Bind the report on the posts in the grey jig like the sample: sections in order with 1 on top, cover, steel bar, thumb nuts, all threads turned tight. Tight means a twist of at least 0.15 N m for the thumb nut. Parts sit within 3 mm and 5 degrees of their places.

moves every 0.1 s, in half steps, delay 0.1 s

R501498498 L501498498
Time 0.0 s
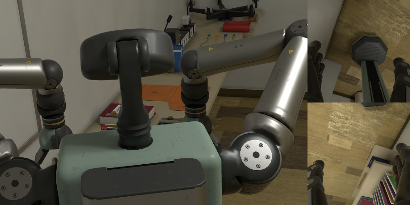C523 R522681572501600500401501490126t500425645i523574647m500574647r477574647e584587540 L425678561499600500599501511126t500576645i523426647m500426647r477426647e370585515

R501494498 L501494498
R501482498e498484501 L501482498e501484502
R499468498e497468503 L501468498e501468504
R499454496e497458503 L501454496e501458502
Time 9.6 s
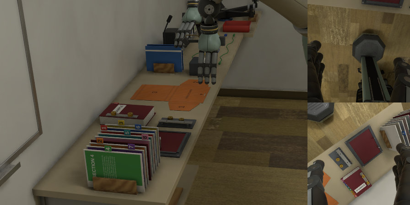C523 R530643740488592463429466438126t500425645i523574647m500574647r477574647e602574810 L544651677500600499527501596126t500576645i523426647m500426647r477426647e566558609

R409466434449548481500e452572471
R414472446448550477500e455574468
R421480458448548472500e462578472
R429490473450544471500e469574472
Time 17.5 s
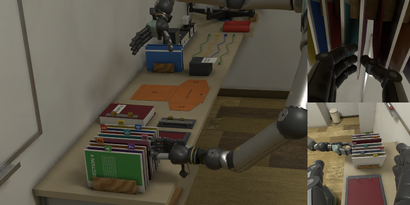C523 R492638722476549416404500528126t500425645i523574647m500574647r477574647e585610796 L486708652410500543457503410003t500512646i523491647m500491647r477491647e594660583

Lt500488494i500506497m500506497r500506497
Lt500477487i500512494m500512494r500511494
Lt500468479i500517491m500516491r500515491
Lt500470480i500516492m500515492r500515492
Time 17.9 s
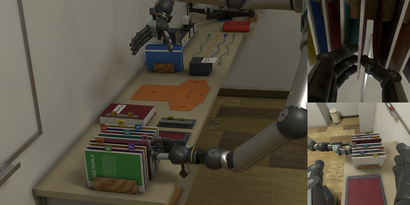C523 R492638722476549416404500528126t500425645i523574647m500574647r477574647e585610796 L486708652410500543457503410000t500510645i523492646m500493646r477493646e594660583

Lm500516492
L502492501t500471481
L504468501t500471482
L504438501501500502500
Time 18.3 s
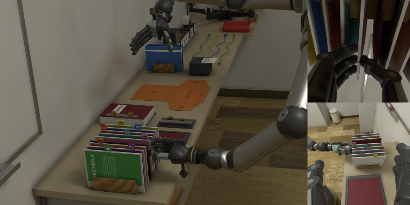C523 R492638722476549416404500528126t500425645i523574647m500574647r477574647e585610796 L486708652410500543457503410000t500509644i523492646m500493646r477493646e594660583

L504408499
L504388499501500504500e492438462
L502378501
L504380501501500504500
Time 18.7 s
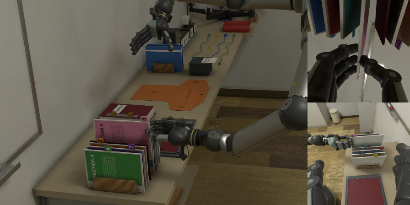C523 R492638722476549416404500528126t500425645i523574647m500574647r477574647e585610796 L487688652410499543457502410000t500509644i523493646m500493646r477493646e594649575

L504380501503500505500
L508388507500500506500
L517410534488498511500
L530444567475496516500
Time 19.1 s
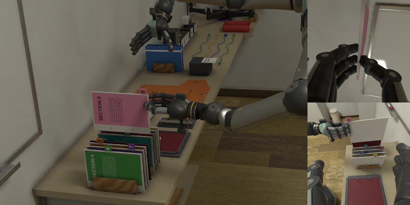C523 R492638722476549416404500528126t500425645i523574647m500574647r477574647e585610796 L488663653409496542458500409000t500509644i523493646m500493646r477493646e594635568

L542478600461496518500
L548500620454496522500e468586559
L552514628452494523500
L553522626450494523500
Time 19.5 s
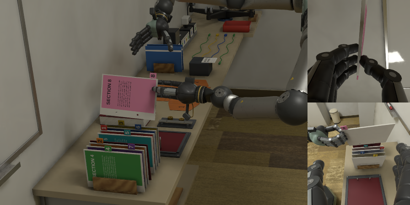C523 R492638722476549416404500528126t500425645i523574647m500574647r477574647e585610796 L497659675409495540463468413000t500509644i523493646m500493646r477493646e590644574

L551538617448494522500
L548554606448494522500
L546574593446494520500e502578601
L542592583445496517500
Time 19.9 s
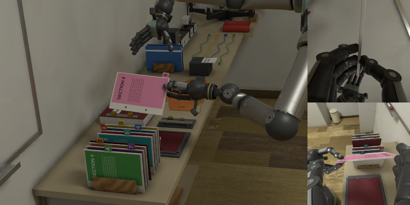C523 R492638722476549416404500528126t500425645i523574647m500574647r477574647e585610796 L507669699407496537475433430000t500509644i523493646m500493646r477493646e588667596

L538602571447496518500
L537608565447494516500
L536614561447494516500
L532610553449496516500e520534581
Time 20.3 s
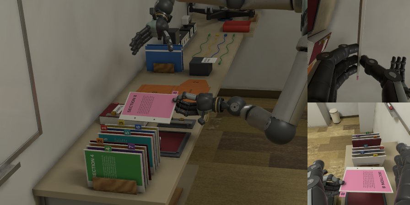C523 R492638723476549416404500528126t500425645i523574647m500574647r477574647e585610796 L514693714406500534486409461000t500509644i523493646m500493646r477493646e591680615

L523588536459498513500
L511560520472498509500
L505530506488498505500
hold
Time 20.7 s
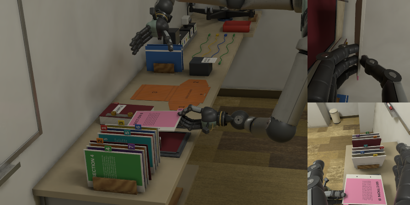C523 R492638723476548416404500528126t500425645i523574647m500574647r477574647e585610796 L518710721405500532495401486000t500510645i523493646m500493646r477494645e595686629

L502498499
hold
L500498500
L499506502501498502500
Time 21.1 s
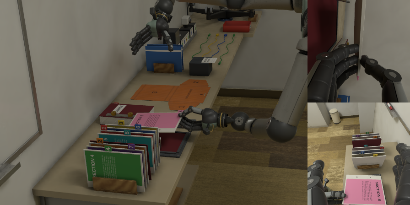C523 R492638723476548416404500528126t500425645i523574647m500574647r477574647e585610796 L518711721405500532495401487000t500510645i523493646m500493646r477494645e596686630

L499514502503494503500
L499518502505494504500
L499516504505494504500
L499516502
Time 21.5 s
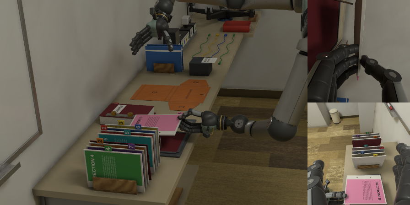C523 R492638723476548416404500528126t500425645i523574647m500574647r477574647e585610796 L517714721404498528497401484000t500510645i523493646m500493646r477494645e598688634

L502516501
L502516499
L502516499
hold
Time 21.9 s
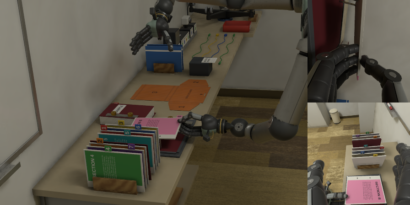C523 R492638723476548416404500528126t500425645i523574647m500574647r477574647e585610796 L517718722404497527498401483000t500510645i523493646m500493646r477494645e600689637

L502500499
hold
hold
hold
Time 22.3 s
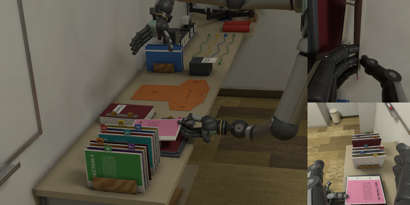C523 R492638723476548416404500528126t500425645i523574647m500574647r477574647e585610796 L517719722404498527498401483000t500510645i523493646m500493646r477494645e600689638

hold
L501498498
hold
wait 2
L499506498492502485500t500484492i500508497m500508496r500507497
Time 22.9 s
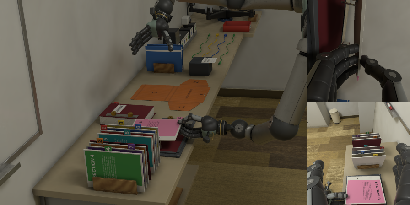C523 R492638723476548416404500528126t500425645i523574647m500574647r477574647e585610796 L517719722404498527498401483000t500510645i523493646m500493646r477494645e600689638

L496514499486502471500t500501500i500501500m500501500r500501500
L498516499483504466500i500499500m500499500r500499500
L496518499481504465500
L494518498481504465500t500500499i500498500m500499500r500500499e471484477
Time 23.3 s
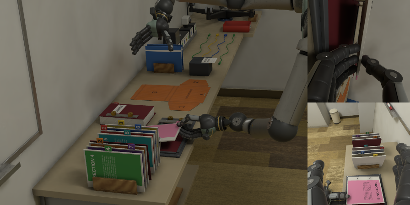C523 R492638723475548416404500528126t500425645i523574647m500574647r477574647e585610796 L517722722406520529477403494002t500512645i523493646m500492646r477491646e598687632

L493518502483504466500i500498500m500499500r500500499
L491520502481504465500t500504499i500494500m500494500r500497499
L496518501483504466500t500505499r500496499
L511512499487502473500t500505500i500495501r500496500
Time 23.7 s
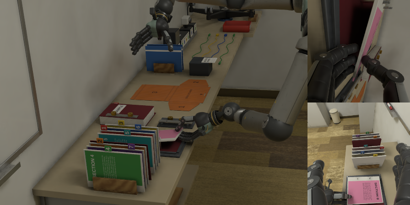C523 R492638723476548416404500528126t500425645i523574647m500574647r477574647e585610796 L515727723416547527454412508007t500514645i523490646m500489646r477488646e593684628

L526508495491502481500t500503500i500495501
L543498490501500490500t500501500m500496501r500495501
L544480479513498498500t500499500i500496501m500497501r500496501
L536470463523494498500i500499501r500499501
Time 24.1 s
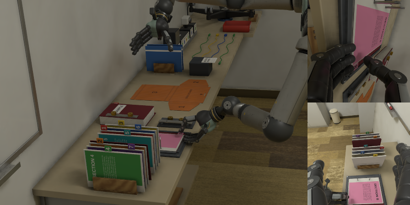C523 R492638723476548416404500528126t500425645i523574647m500574647r477574647e585610796 L521728721422557527444418511014t500518644i523485646m500486646r477484646e592684625

L521466444532492499500m500500501
L492470421538490499500t500499500i500501500m500501500
L469476399544490498500t500495499i500504499m500504499r500503499
L459480392547490497500t500501500i500502499m500501499r500501499
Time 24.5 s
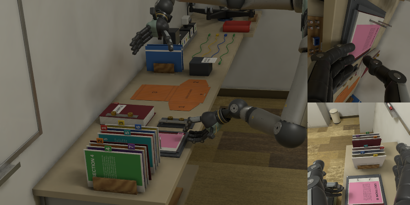C523 R492638723476548416404500528126t500425645i523574647m500574647r477574647e585610796 L522721707421550535443419486013t500516644i523485647m500485647r477484647e598681609

L460482393549490498500t500497499i500503499m500503499r500503499
L459480390549488498500t500501501i500499500m500499500r500501500
L460480393546488499500r500501501
L460480395546488499500i500499501
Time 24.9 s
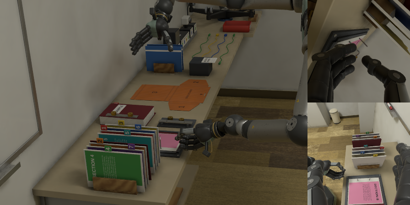C523 R492638722476549416404500528126t500425645i523574647m500574647r477574647e585610796 L513717683419538544444431455010t500515644i523487646m500487646r477486646e602668587

L460482395549488498500t500500501i500501500m500500501
L460482395549488498500t500498499m500501500r500501500
L461482397546488499500t500499500i500501500m500501500
L461482397548488499500
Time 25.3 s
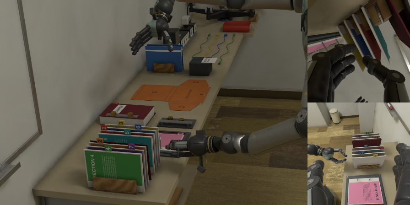C523 R492638722476549416404500528126t500425645i523574647m500574647r477574647e585610796 L504713661415523548447453429011t500515645i523487646m500486647r477486647e605658576

L463482400549488498500e505490491
L464482402547488497500
L461482405544488498500
L464490431538490499500i500501500m500501500r500501500
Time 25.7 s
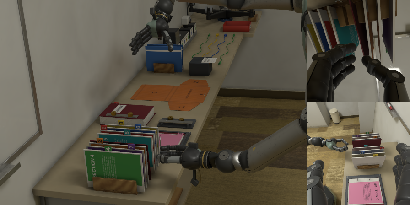C523 R492638722476549416404500528126t500425645i523574647m500574647r477574647e585610796 L495709638412508546453482413010t500515645i523487647m500487646r477487647e607654573

L467496457530492498500
L479498479517494499500
hold
hold
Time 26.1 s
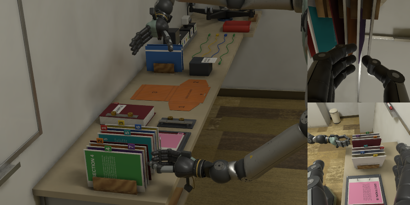C523 R492638722476549416404500528126t500425645i523574647m500574647r477574647e585610796 L489709629409500543457499409009t500515645i523488647m500488646r477487647e608658575

L503498503500500500500
L501498504
L483496514504500499500
L467496526506500500500
L464496523
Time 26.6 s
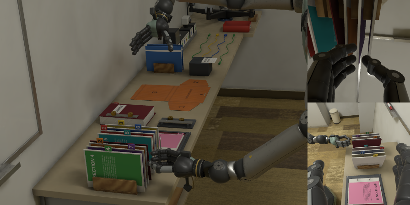C523 R492638722476549416404500528126t500425645i523574647m500574647r477574647e585610796 L487709631409500542458501409009t500515645i523488647m500488646r477488647e607660577

L471498514
L485496508
hold
hold
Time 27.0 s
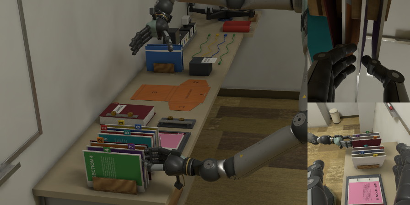C523 R492638722476549416404500528126t500425645i523574647m500574647r477574647e585610796 L481708634409499543457502410008t500514645i523488647m500488646r477488647e604663581

L500496500500500500500t500499500i500502500m500501500r500502500
Lt500496500i500505500m500505500r500505500
Lt500496500r500505500
Lt500496500i500505500m500505500r500505500
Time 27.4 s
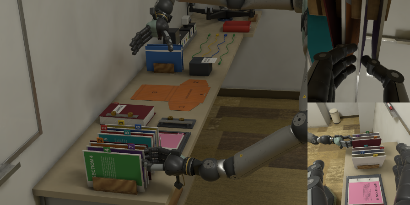C523 R492638722476549416404500528126t500425645i523574647m500574647r477574647e585610796 L481708634409500542458502409006t500513645i523489647m500489646r477489647e603663581

Lt500501500i500501500m500505500r500505500
Lt500494497i500504498m500503498r500503498
Lt500482491i500509496m500508496r500509496
Lt500472483i500515493m500513493r500513493
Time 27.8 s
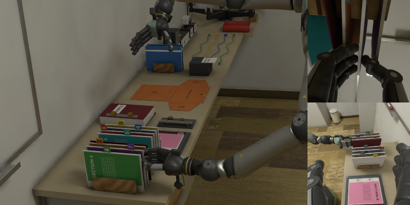C523 R492638722476549416404500528126t500425645i523574647m500574647r477574647e585610796 L481708634409500542458502410002t500512645i523492647m500493647r477493647e603662581

Lt500470481i500516492m500515492r500515492
Lt500471482r500516492
Li500516492
Lt500472483m500515493
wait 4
L503496503
hold
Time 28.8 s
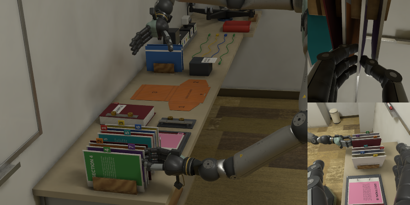C523 R492638722476549416404500528126t500425645i523574647m500574647r477574647e585610796 L481708634409500542458502410000t500509644i523493646m500493646r477493646e603662581

hold
hold
L504468501
L504434501
